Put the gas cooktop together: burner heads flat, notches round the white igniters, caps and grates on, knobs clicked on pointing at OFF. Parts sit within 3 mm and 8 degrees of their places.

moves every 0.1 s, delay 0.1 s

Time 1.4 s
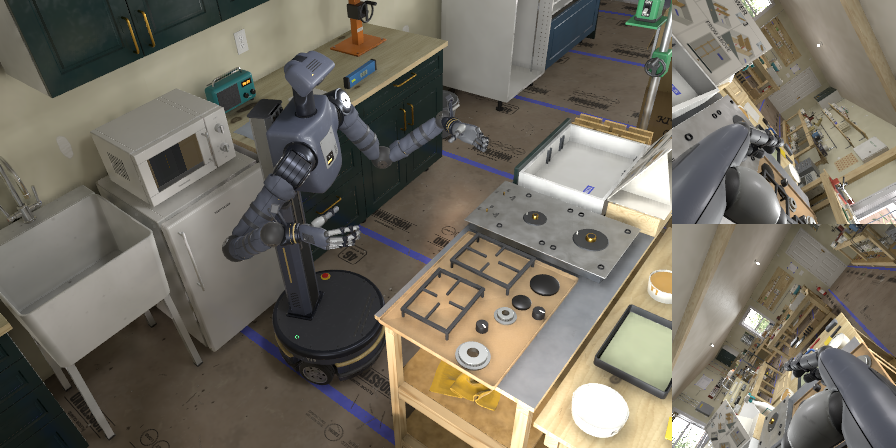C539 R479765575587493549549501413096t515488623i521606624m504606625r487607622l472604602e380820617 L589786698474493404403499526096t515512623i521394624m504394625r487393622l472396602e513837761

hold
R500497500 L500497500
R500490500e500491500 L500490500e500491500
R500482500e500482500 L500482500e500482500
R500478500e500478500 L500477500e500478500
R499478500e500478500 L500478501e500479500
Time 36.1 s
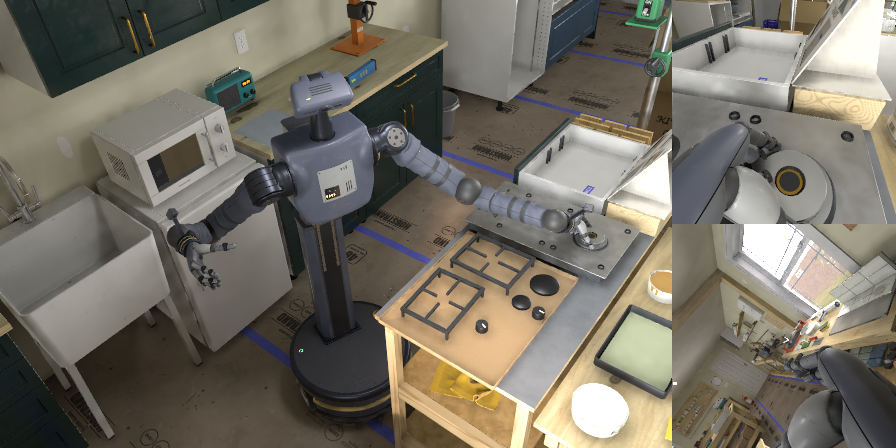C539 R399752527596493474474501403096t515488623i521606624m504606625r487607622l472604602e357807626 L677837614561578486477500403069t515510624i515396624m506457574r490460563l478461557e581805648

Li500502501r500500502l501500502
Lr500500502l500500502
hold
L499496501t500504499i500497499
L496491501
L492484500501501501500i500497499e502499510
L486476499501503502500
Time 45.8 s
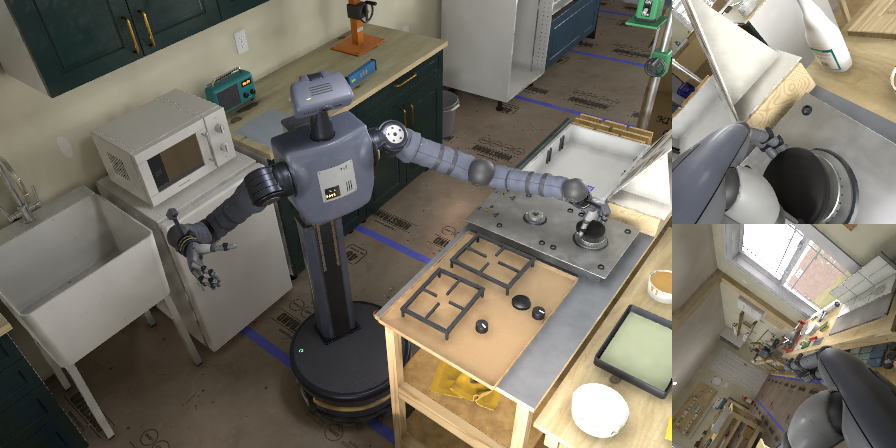C539 R399752527596493474474501403096t515488623i521606624m504606625r487607622l472604602e357807626 L678828615500600501416501446085t515505625i524405626m506404625r490457556l478458551e592789651

L501512498
L500509500
L499505500
L499501500501501500500
hold
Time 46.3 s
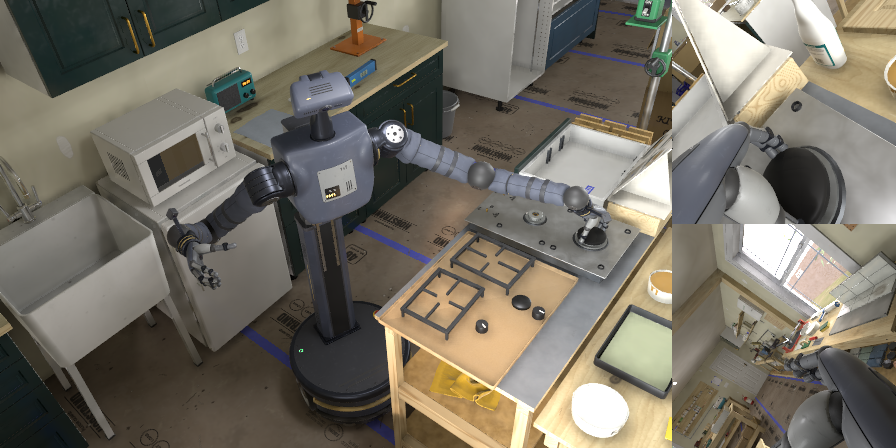C539 R399752527596493474474501403096t515488623i521606624m504606625r487607622l472604602e357807626 L679834614501600501416501446085t515505625i524405626m506404625r490457556l478458551e591789647

L500500500500500500500
hold
Lt501489502i500505501m500505500
Lt500496501i500502500m500502500
Lt500501500i500499500m500499500
Lt500502500i500498500m500498500
Lt500502499i500497500m500497500
Lt500502499i500496500m500496500
Lt500503499i500493499m500492500r500500503l501502502
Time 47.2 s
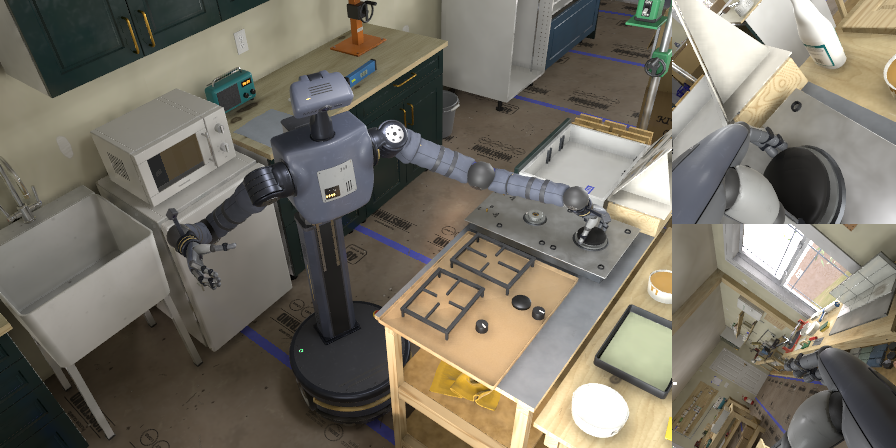C539 R399752527596493474474501403096t515488623i521606624m504606625r487607622l472604602e357807626 L679834614501600502416501446092t515508624i524401626m506401625r490457556l478458551e591789647

Lr500501504l500501503
Lt500503499r500502507l500502505
Li500499500r500500504
Lr500500503l500500502
Lr500500502l501500502
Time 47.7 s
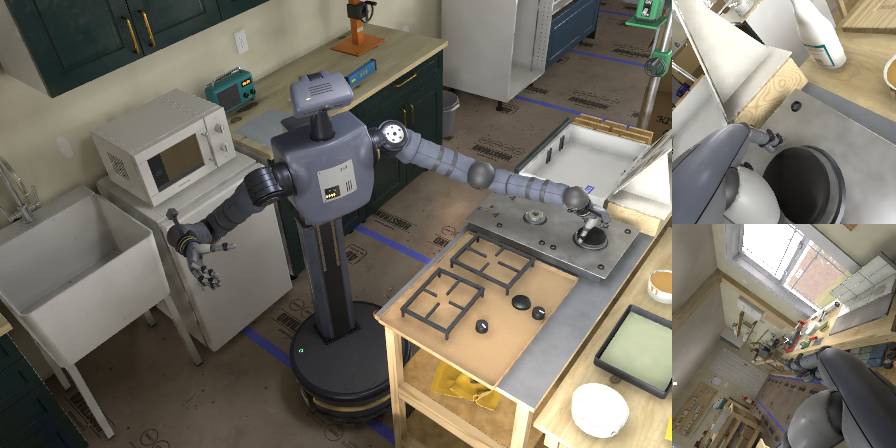C539 R399752527596493474474501403096t515488623i521606624m504606625r487607622l472604602e357807626 L679834614501600502416501446096t515512623i524396625m507394625r490459563l478460556e591789647

Lr500500502
Lr500500502l500500502
Ll500500502
Lr500501501
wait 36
L499494502
L497487504
L492478504499503500500
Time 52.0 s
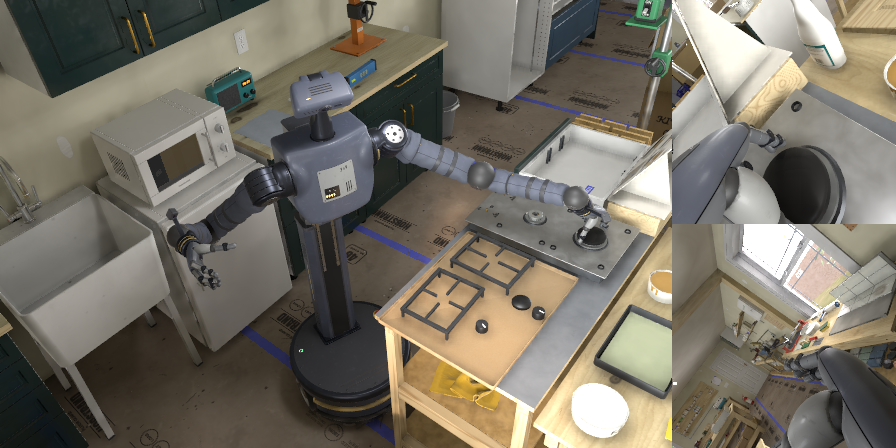C539 R399752527596493474474501403096t515488623i521606624m504606625r487607622l472604602e357807626 L679833614501600502416501446096t515512623i524396625m507394625r490460566l478461560e591789648

L488473503499507500500e502500526
L486477498498511500500
L484484491497515500500
L484491486496518500500
L485495484496518500500
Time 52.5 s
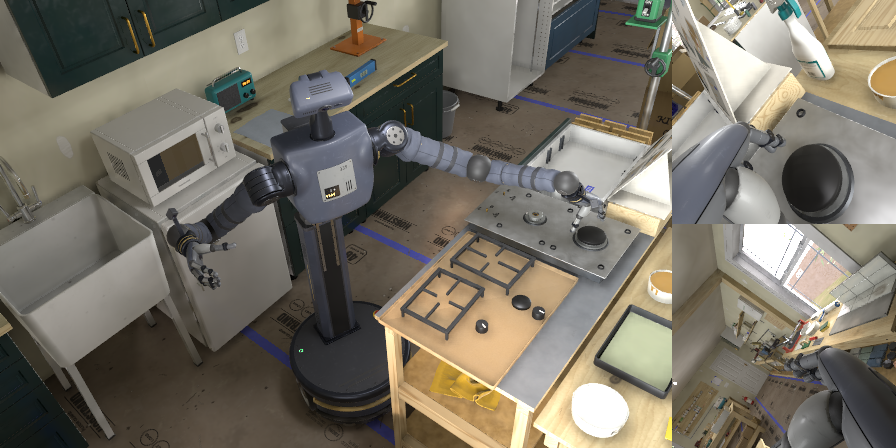C539 R399752528596493474474501403096t515488623i521606624m504606625r487607622l472604602e357807626 L672821613501600499408501461096t515512623i524396625m506394625r490460566l478461560e592790660

L485497484496518499500
L485498483496518499500
L485498484496518500500
L486498484496518501500
L486499483497518501500
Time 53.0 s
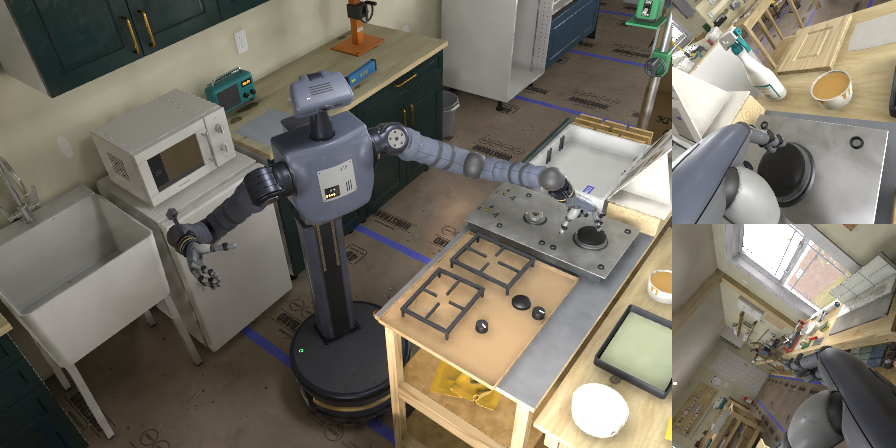C539 R399752528596493474474501403096t515488623i521606624m504606625r487607622l472604602e357807626 L663819604500600491400500495096t515512623i524396625m506394625r490460566l478461560e590793669

L486499483497517500500
L485499484496517501500
L485499484496518501500
L486499483496518501500
L486500483496518502500
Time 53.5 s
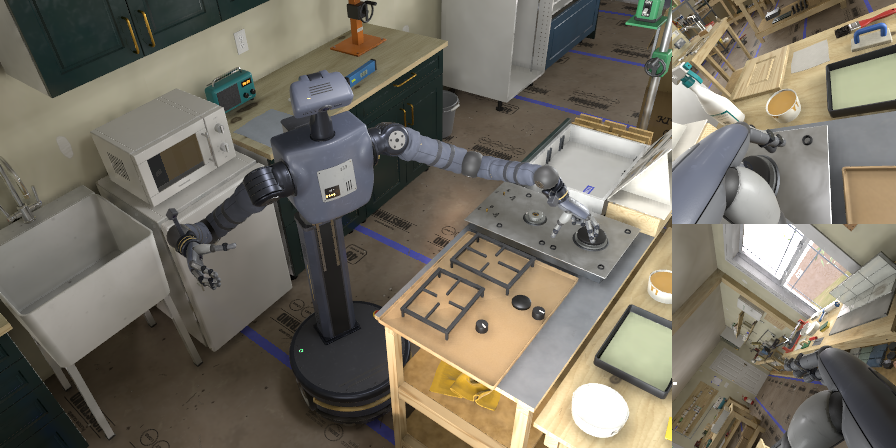C539 R399752527596493474474501403096t515488623i521606624m504606625r487607622l472604602e357807626 L655819595495599486404499529096t515512623i524396625m506394625r490460566l478461560e589794672

L486500483497518502500
L486500483497518502500
L486501484497517502500
L486502484497517502500
L486503483497518503500
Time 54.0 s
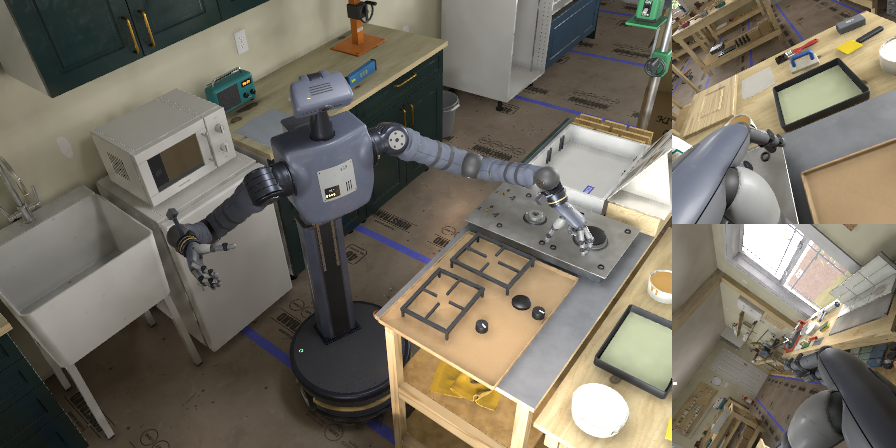C539 R399752527596493474474501403096t515488623i521606624m504606625r487607622l472604602e357807626 L646819585486598483420499559096t515512623i524396625m506394625r490460566l478461560e589795671

L486504482497518503500
L486505482497518503500
L486506483498518503500
L486506483498518503500
L486506483498517503500
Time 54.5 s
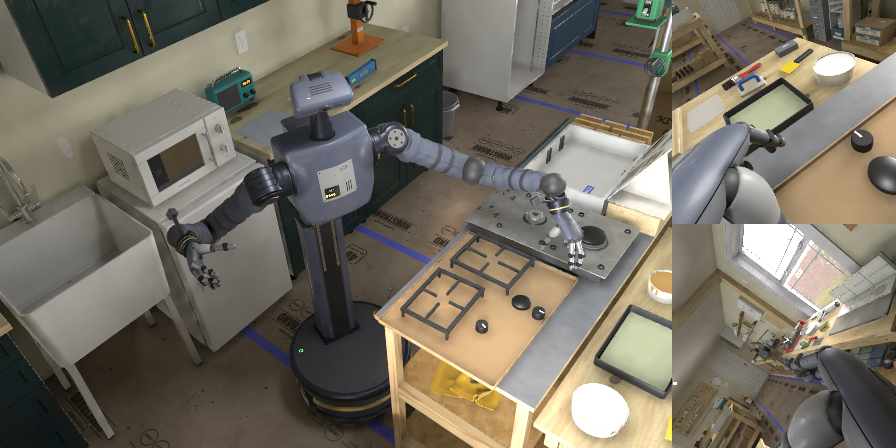C539 R399752527596493474474501403096t515488623i521606624m504606625r487607622l472604602e357807626 L638821576475596485445498583096t515512623i524396625m506394625r490460566l478461560e589796663

L486508482499517503500
L486509482499518503500
L486509482499518504500
L486510482499517504500
L486510483499517503500
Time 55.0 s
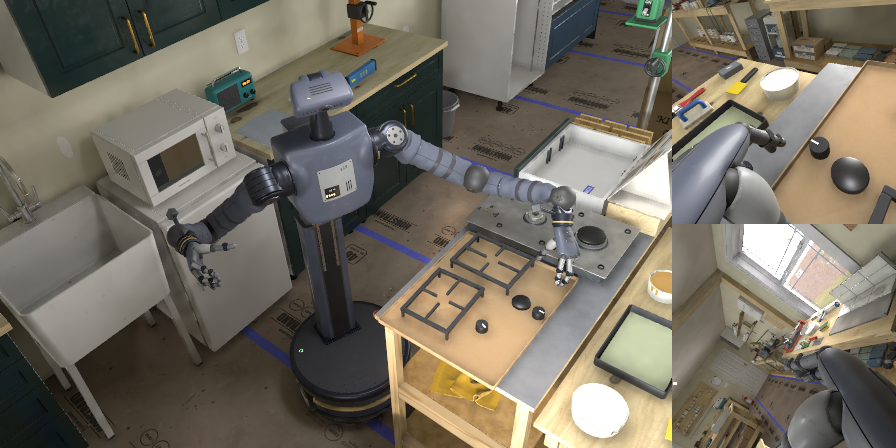C539 R399752527596493474474501403096t515488623i521606624m504606625r487607622l472604602e357807627 L629826567465593493476498597096t515512623i524396625m506394625r490460566l478461560e589795649

L487510483499517503500
L488509484499516503500
L489507487499513502500
L492505491500509502500
L495504494500506501500
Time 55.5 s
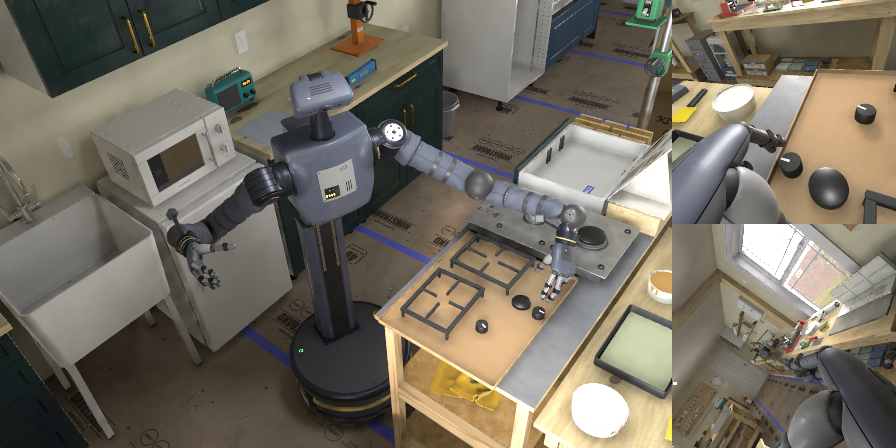C539 R399752527596493474474501403096t515488623i521606624m504606625r487607622l472604602e357807627 L622831558459591503507500600096t515512623i524396625m506394625r490460566l478461560e587788632

hold
L500500500500501500500
hold
L500500500
hold
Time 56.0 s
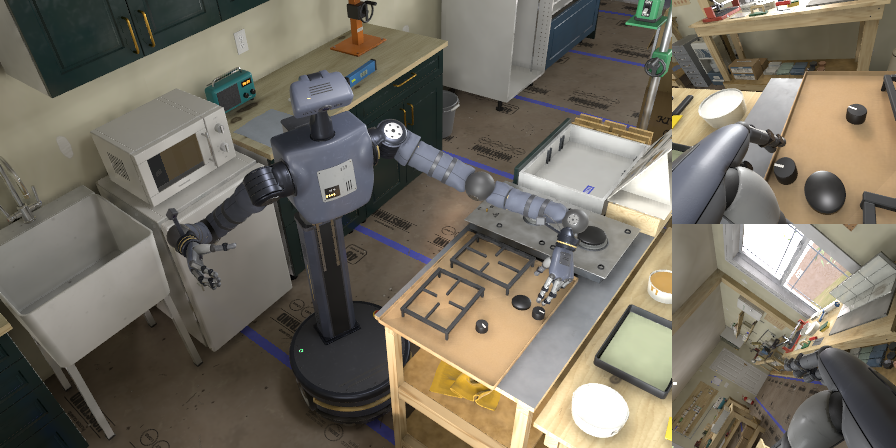C539 R399752527596493474474501403096t515488623i521606624m504606625r487607622l472604602e357807627 L621832557458591506513500599096t515512623i524396625m506394625r490460566l478461560e587785628

hold
Li499498499m500503500
Li496498499m498524497
Li494498499m498551479
Li493497498m500551460
Li495498499m502531458
Lm501511476
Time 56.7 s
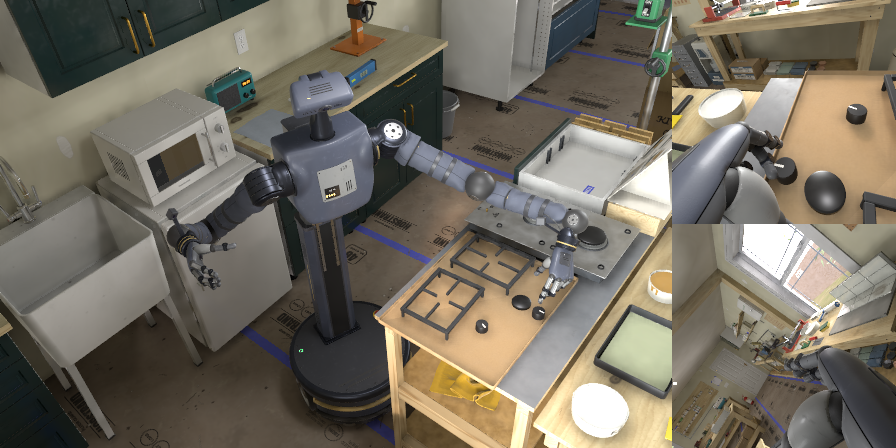C539 R399752527596493474474501403096t515488623i521606624m504606625r487607622l472604602e357807626 L620832557458591506513500599076t515512623i518396624m505445603r490460566l478461560e587785628

hold
Lm500502494
hold
L499501500t500490502i500506502
L496505501i500511502
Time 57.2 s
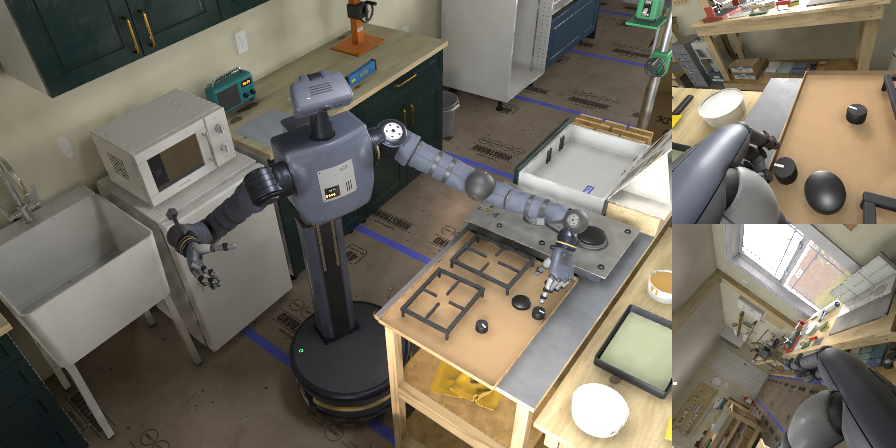C539 R399752527596493474474501403096t515488623i521606624m504606625r487607622l472604602e357807626 L621832557458591506513500599071t515512623i515395624m506457575r490460566l478461560e587785628

L492510501t500492501i500512501
L489514502t500496500i500504500
L487517502t500497500i500502500
L486519502i500502500
L487519501i500500499
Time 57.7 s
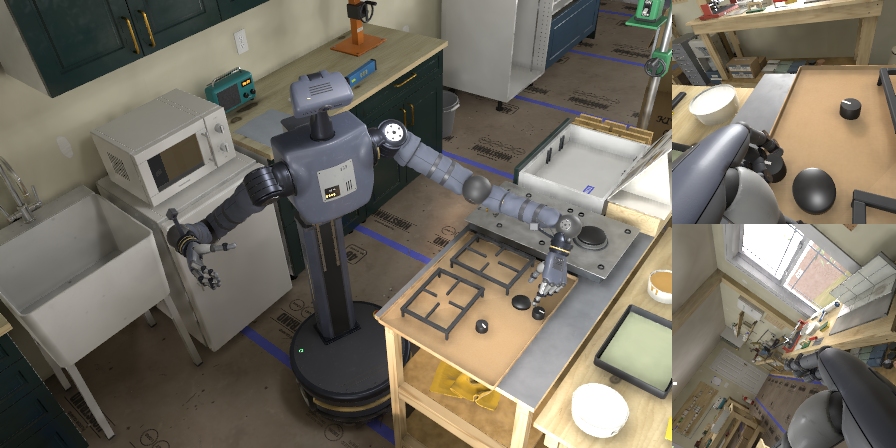C539 R399752527596493474474501403096t515488623i521606624m504606625r487607622l472604602e357807626 L616838558458591506513499599054t515500625i515406626m506457574r490460566l478461560e585792632

L488518501t500496500i500502500
L490515501t500500499i500499500
L492512501t500500499
L495508501t500501500
L498504500
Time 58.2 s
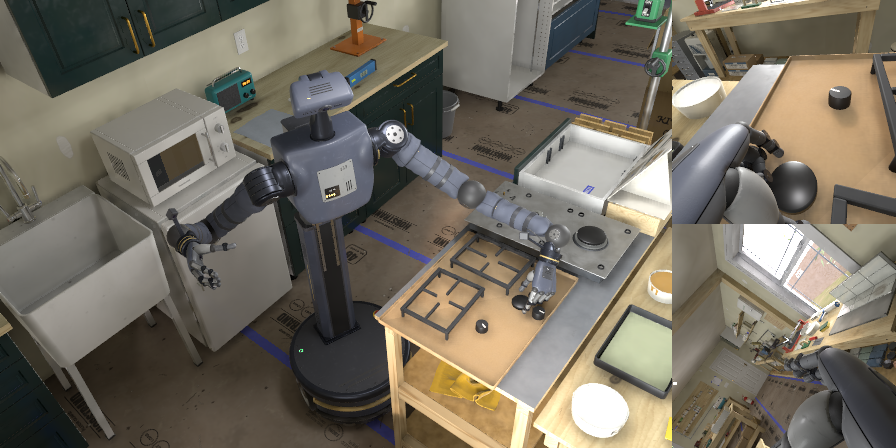C539 R399752527596493474474501403096t515488623i521606624m504606625r487607622l472604602e357807626 L610847558458591506513499599051t515499624i515408626m506457574r490460566l478461560e582799636

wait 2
Lt500497500i500502500
Lt500495500i500504500
Lt500495500
Lt500495500i500505500
Lt500495500i500505500
Lt500495500i500505500
Lt500495500i500505500
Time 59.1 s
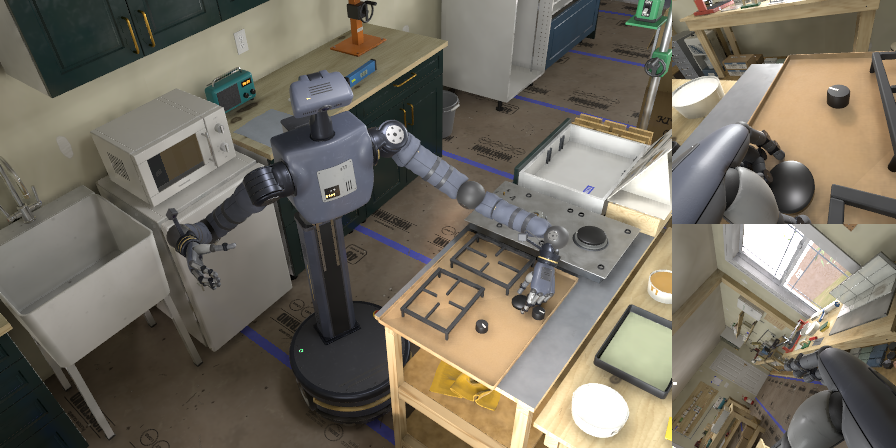C539 R399752527596493474474501403096t515488623i521606624m504606625r487607622l472604602e357807627 L609848558458591506513500599043t516493624i515413625m506457574r490460566l478461560e581800636

Lt499495500i499505500
Li499505500
Lt499496500i500505500
Li500505500
Lt500501500i500501500
Lt500496500i501504500
Lt500491500i501509500m500500497r500500497l501500498
Lt500488499i501512499
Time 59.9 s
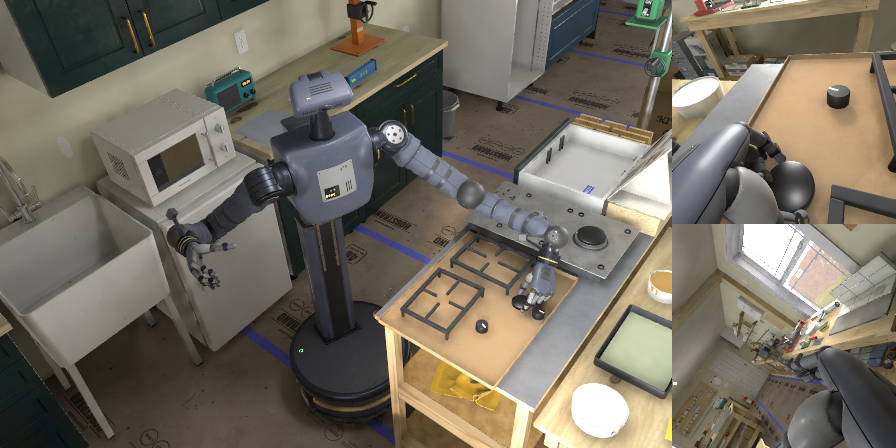C539 R399752527596493474474501403096t515488623i521606624m504606625r487607622l472604602e357807627 L609847558458591506513500599037t516489624i515418625m506457574r490460566l478461559e581800636

Lm500500497r500500497l501500497
Lt500488499i501512499m500500497r500500497
Lt500488499i500512499m500500497r500500497l500500498
Lm500500497r500500497l500500498
Lm501500497r500500497l500500498
L500496500
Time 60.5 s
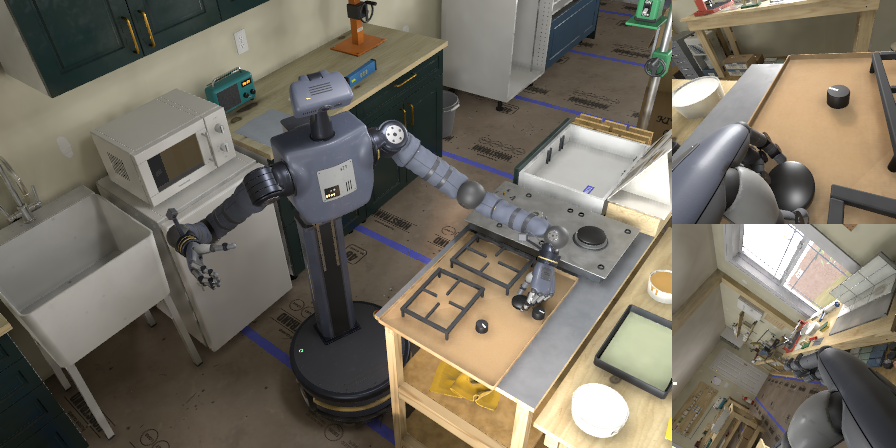C539 R399752528596493474474501403096t515488623i521606624m504606625r487607622l472604602e357807626 L609847558458591506513500599035t516488624i515419625m506457568r490460560l479460555e582800636

L501489501m500500497r500499498l500499498
L502479505499498500500
L503472511499495500500
L507470523500490500500m500499498r499499499l500499498
L510473533500485500500e506504548
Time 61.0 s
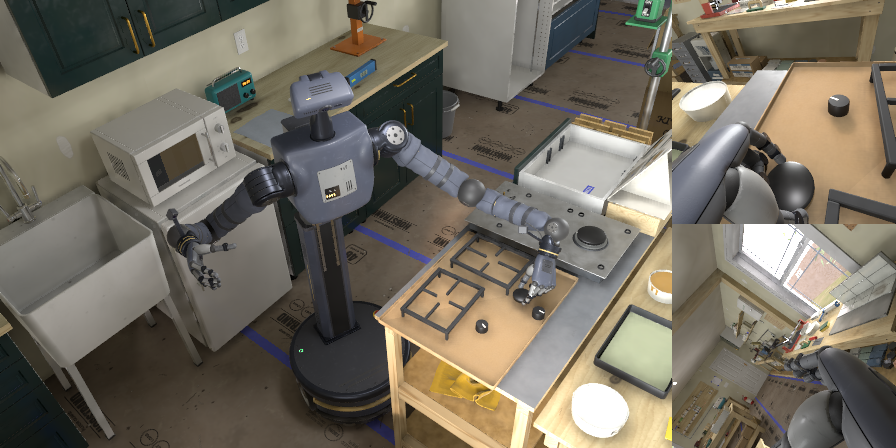C539 R399752527596493474474501403096t515488623i521606624m504606625r487607622l472604602e357807626 L610840561458591504509500600035t515488624i515419625m506457564r490459558l478459552e583801641

L512479539500483500500
L513484541500482501500m500499500r500499499
L512486540500482501500
L512488540500483500500
L512490540500483500500
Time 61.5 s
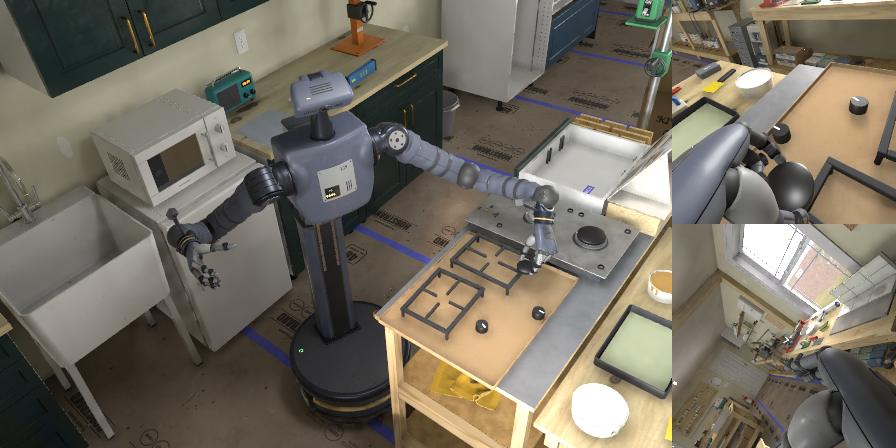C539 R399752528596493474474501403096t515488623i521606624m504606625r487607622l472604602e357807626 L617829581459591490477500597036t515488624i515419625m506455563r490458556l478459551e584802669

L512491540500482501500
L512492541500482501500
L512493541501482500500
L511495540501482500500
L511496539500483500500
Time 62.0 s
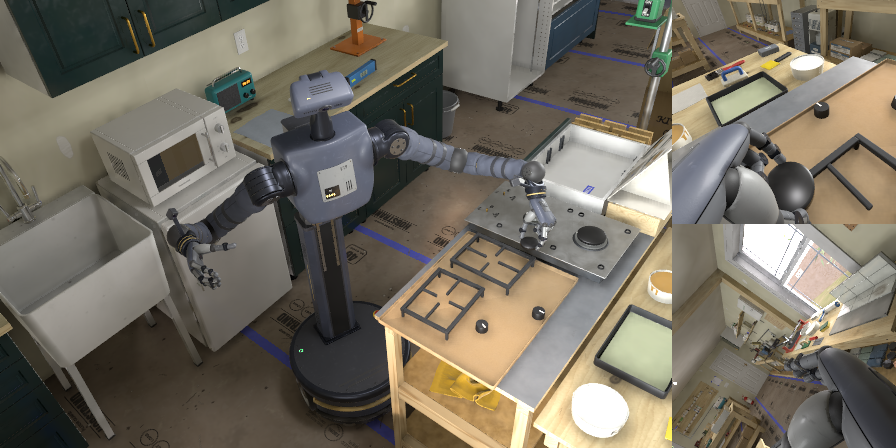C539 R399752528596493474474501403096t515488623i521606624m504606625r487607622l472604602e357807626 L625824603465591477445500584036t515488624i515419625m506455563r490458556l478459551e578801691

L511497540500483500500
L511498540501482500500
L511499540501482501500
L512500540500483501500
L512501539500483500500
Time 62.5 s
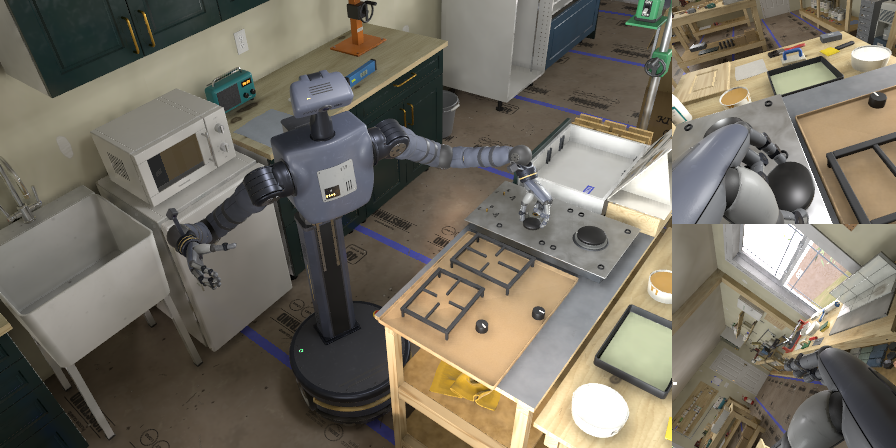C539 R399752528596493474474501403096t515488623i521606624m504606625r487607622l472604602e357807626 L632822624474591466420500560036t515488624i515419625m506455563r490458556l478459551e567805703

L511501539501482500500
L511501539501482500500
L510502539500482500500
L509502535500484500500
L508501529501487500500
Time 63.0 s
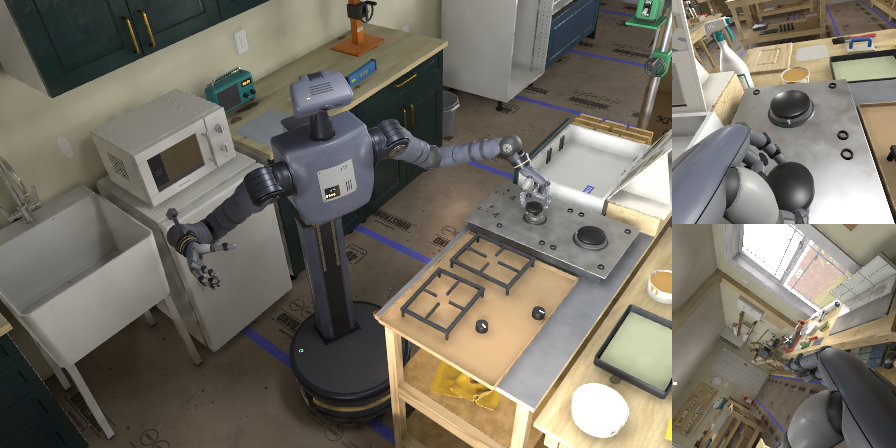C539 R399752527596493474474501403096t515488623i521606624m504606625r487607622l472604602e357807627 L639823646487590459404500529036t515488624i515419625m506455563r490458556l478459551e556808709

L507501521501490500500
L505501515500493500500
L502501508
L500500502500499500500
hold
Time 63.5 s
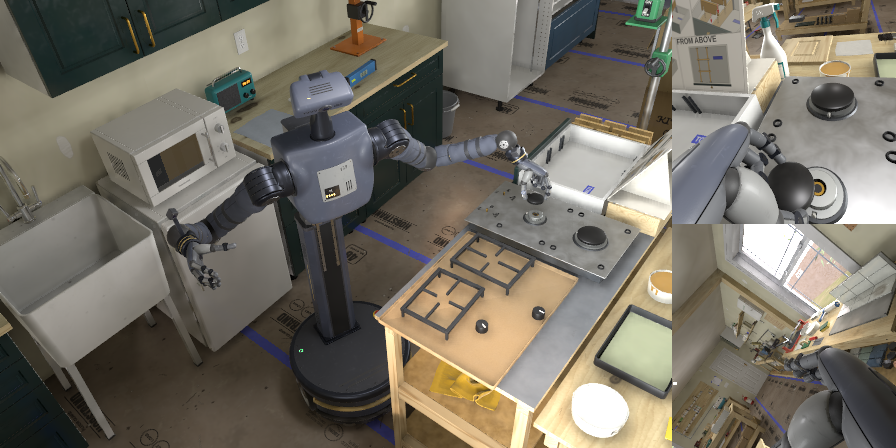C539 R399752527596493474474501403096t515488623i521606624m504606625r487607622l472604602e357807627 L643823657494591458401500513036t515488624i515419625m506455563r490458556l478459551e553809710

hold
L500502495
L499505489
L498508483
L498512480
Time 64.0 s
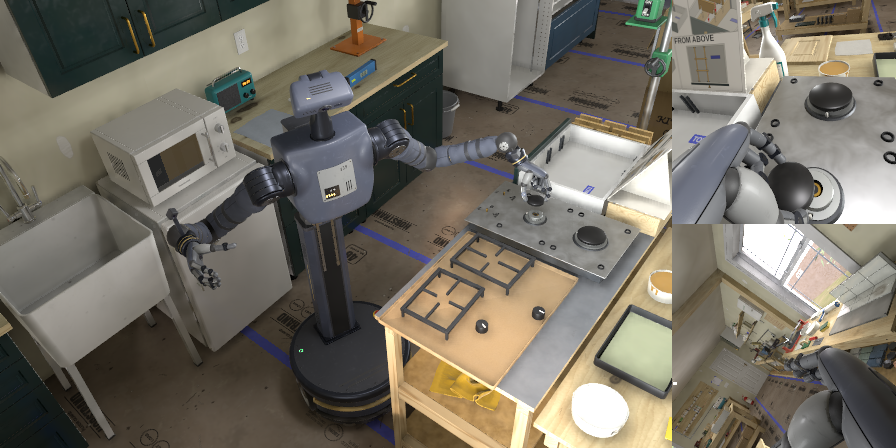C539 R399752528596493474474501403096t515488623i521606624m504606625r487607622l472604602e357807627 L642825654494591458401500512036t515488624i515419625m506455563r490458556l478459551e553810710

L498514484
L499515491
L499513497
L499510500
L500506500
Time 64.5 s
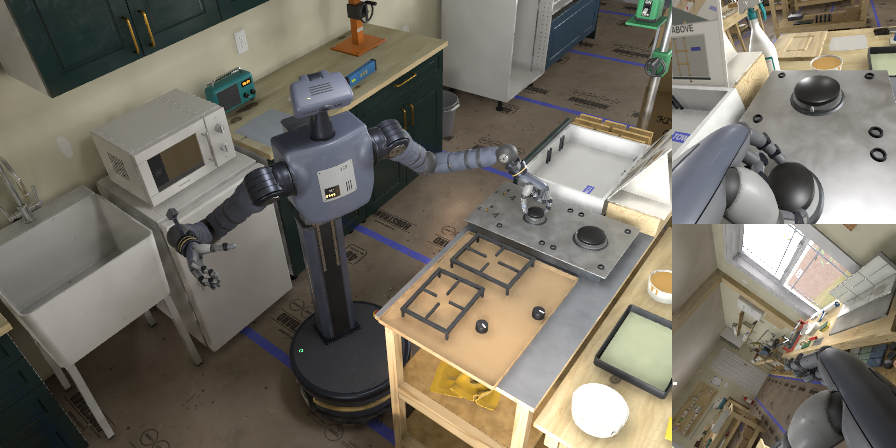C539 R399752527596493474474501403096t515488623i521606624m504606625r487607622l472604602e357807627 L642832648494591458401499513036t515488624i515419625m506455563r490458556l478459551e552813707

hold
L500500500
hold
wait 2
L500499501
L501500501
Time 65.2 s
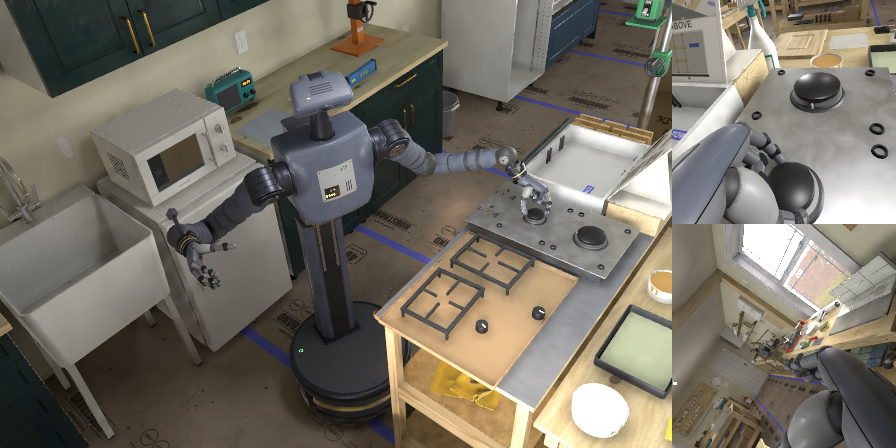C539 R399752527596493474474501403096t515488623i521606624m504606625r487607622l472604602e357807627 L641833648494591458401500513036t515488624i515419625m506455563r490458556l478459551e551813706

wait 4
L499499500
L499500500
hold
hold
Lt500491499i501509499
Lt500497500i500503500
Lt500501500i500499500
Lt500502500i500498500
Lt500503500i500497500
Lt500504500i500496500
Lt500507500i500493500m500501505r500500503l500501504
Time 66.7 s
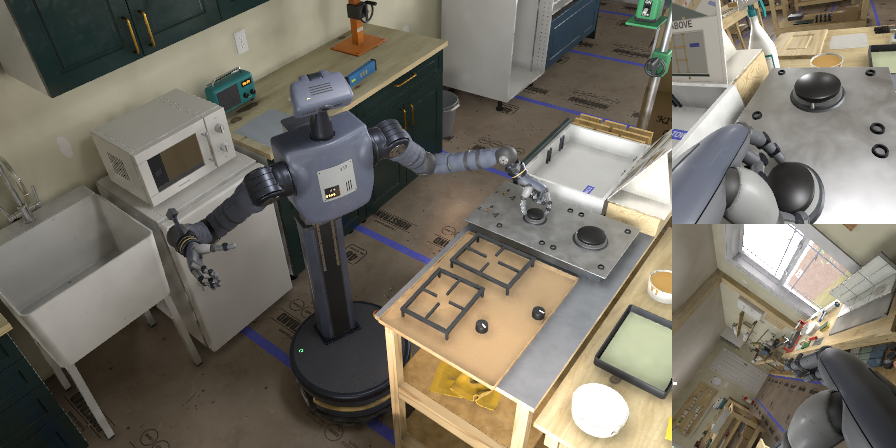C539 R399752527596493474474501403096t515488623i521606624m504606625r487607622l472604602e357807627 L641833648494591458401500513040t515491624i514416625m506455563r490458556l478459551e551813707

Lm500500506r500501504l500501503
Lm500500506r500500505l501502505
Lm500500505r500500504l500500503
Lm500501505r500500503l500500503
L500495501r500500502
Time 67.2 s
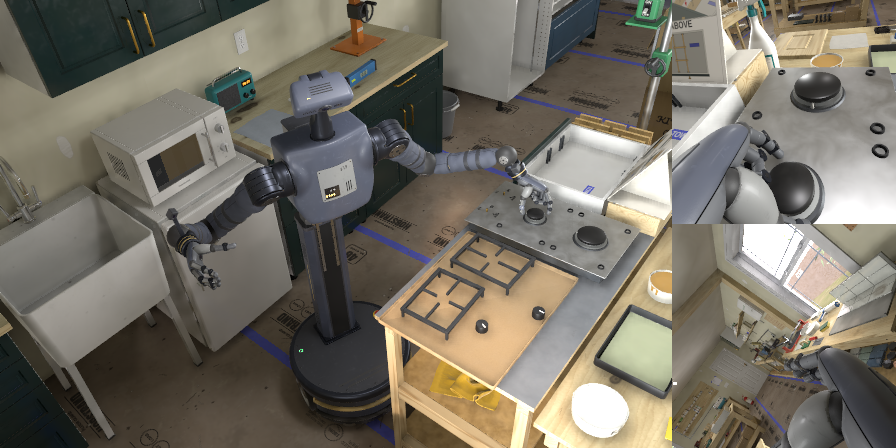C539 R399752527596493474474501403096t515488623i521606624m504606625r487607622l472604602e357807626 L641833648494591458401500513049t515497624i514410625m506456571r490458562l478460556e551813707

L500490502r500500502l501500502
L500487502m500500501
L500488502r500501501
L500493501r500501501l500501501
hold
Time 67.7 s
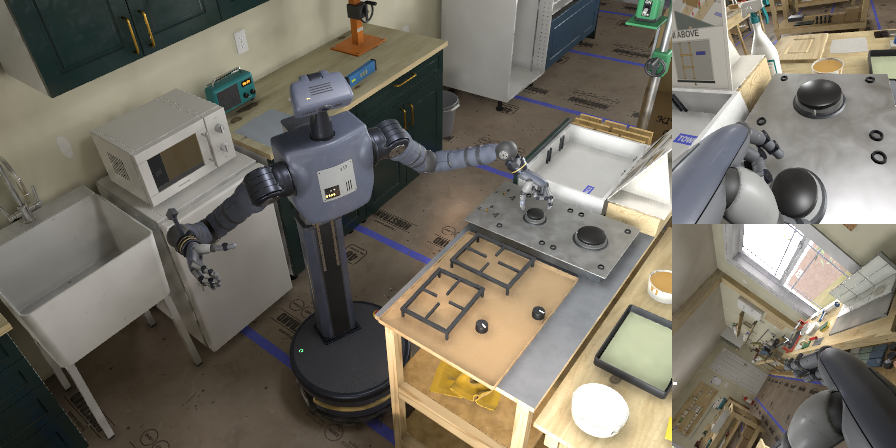C539 R399752527596493474474501403096t515488623i521606624m504606625r487607622l472604602e357807626 L642828649494591458401500513049t515497624i514410625m506456574r490459565l479460559e553812707

Lr500501501
hold
L500499501t500496500i500504500
L500494502t500489500i500512500
L498488503500501499500t500489500
L492484497501503497500t500489500i501511500
L484482489501507495500t500490500i501512500
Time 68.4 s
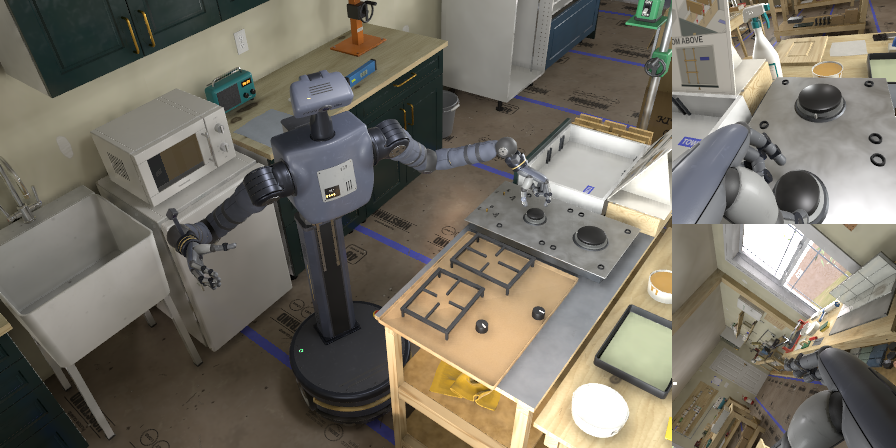C539 R399752527596493474474501403096t515488623i521606624m504606625r487607622l472604602e357807627 L641825650495591458401501514033t515487625i515421625m506456574r490460566l478461559e553811708

L475486478502510493500t500491500i500511500
L469494469503513491500t500491500i500505500
L466502464503514490500t500499499i500503499
L465507463502514489500t501495498i501508498m500500498r500500498l501500499
L465512464501514490500t500499500i500501500m499500500r500500501l501500500
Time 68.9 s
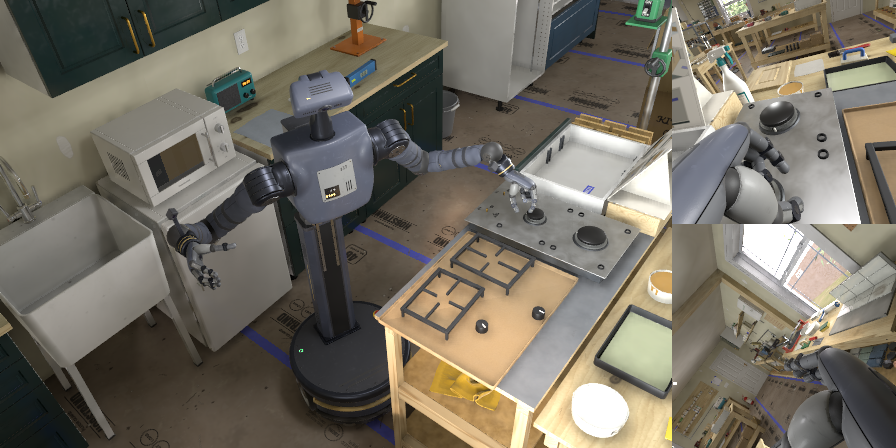C539 R399752527596493474474501403096t515488623i521606624m504606625r487607622l472604602e357807627 L625821635502593463408515535016t515476624i515433625m506456574r490460566l478461559e548813709

L467515466501513490500t500495500i500503500m500500499r500500499
L471515470501511491500t500493499i500505499m500500497r500500497l500499498
L476514475500509493500t500500501i500498500m500500501r500500501l500500501
L483511482500507495500i499496501r500500502l500500501
L489507489500505497500t500503501r500500502
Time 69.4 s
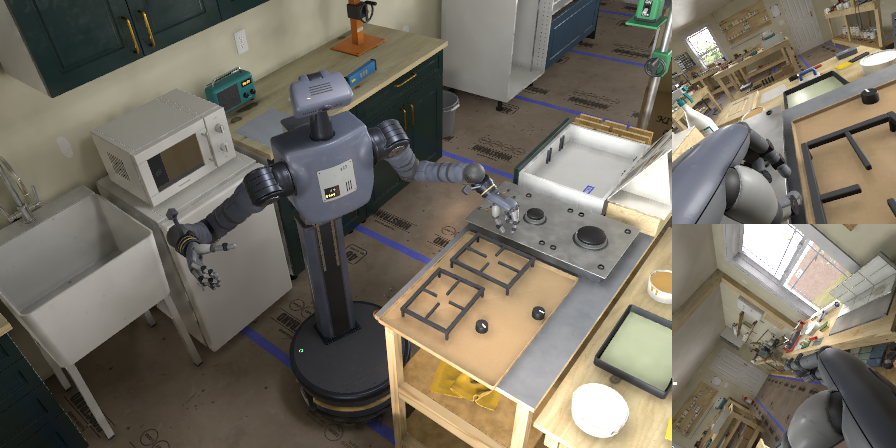C539 R399752527596493474474501403096t515488623i521606624m504606625r487607622l472604602e357807627 L609829619509593463421529554010t515471624i516436625m506457573r490460565l479461559e538818708

L494504495t500501500
hold
hold
hold
L498504497
L496510495
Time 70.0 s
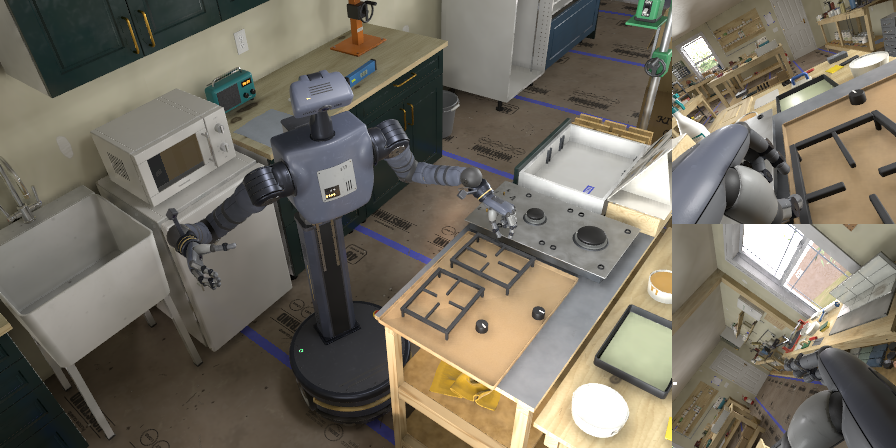C539 R399752527596493474474501403096t515488623i521606624m504606625r487607622l472604602e357807626 L607830617510592463423531556013t515473624i515433626m506456574r490460566l479461560e536819707

L494517493
L494522492
L495523493
L497522496
L499517498
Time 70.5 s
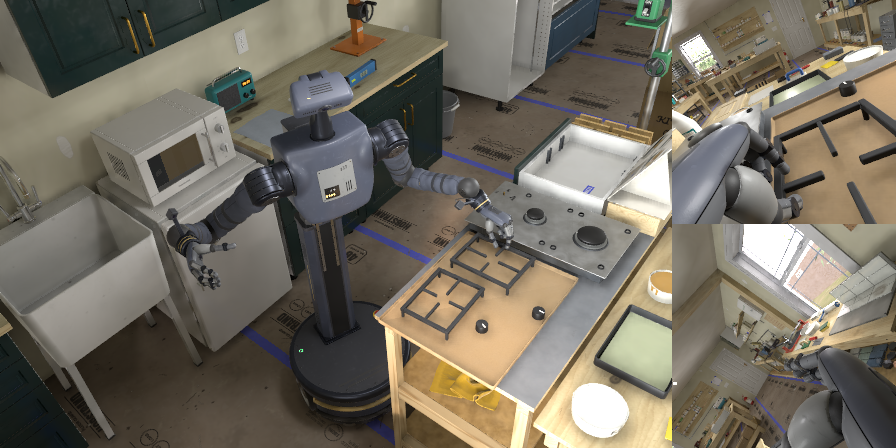C539 R399752527596493474474501403096t515488623i521606624m504606625r487607622l472604602e357807626 L604839613510592463423531556013t515473624i515433626m506456574r490460566l479461560e531822704

L500511500
L500506500
hold
hold
hold
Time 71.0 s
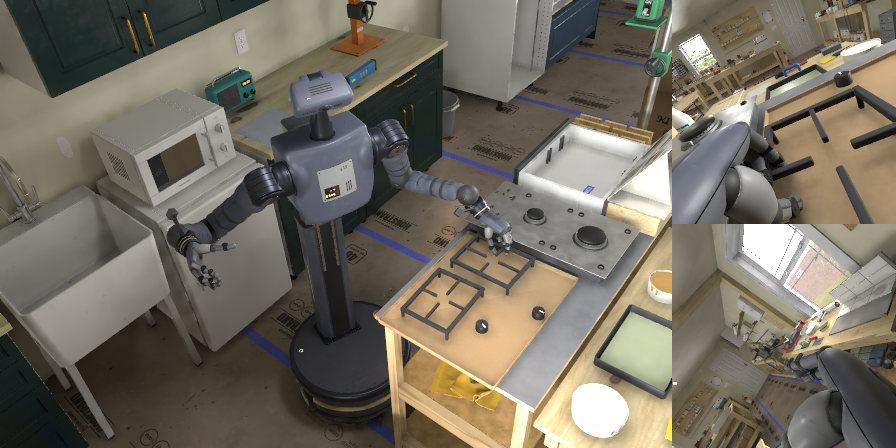C539 R399752527596493474474501403096t515488623i521606624m504606625r487607622l472604602e357807626 L604845613510592463423531556013t515473624i515433626m506456574r490460566l479461560e529823704

hold
Lt500495500i500505500
Lt500494500
Li501506500
Lt500495500i501506500
Lt500496500i501506500
Lt500495500i501506500
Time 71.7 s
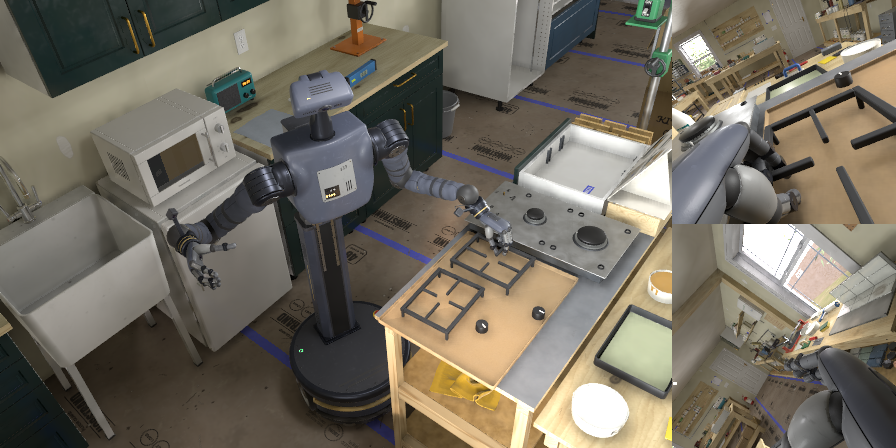C539 R399752527596493474474501403096t515488623i521606624m504606625r487607622l472604602e357807627 L604845613510592463423531556004t515467625i516440626m506456574r490460566l479461560e529823704

Lt500495500i500501500
Lt500495500i500500499
L499500501t500495500
Lt500495498i501509498
Lt502479490i504526489m500500498r500500498l500500498
